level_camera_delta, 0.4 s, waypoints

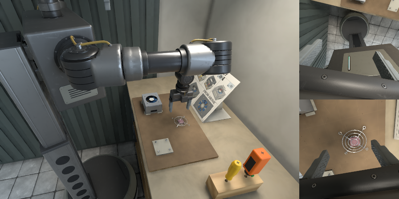R 168 597 681, 0 100 0, 97 0 23, 90. L -176 110 785, 0 100 0, 20 0 -98, 110. Base. Camera 703, 0 62 79, 100 -1 0

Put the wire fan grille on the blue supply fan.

R518538486500500500500 L500500501 B500500500
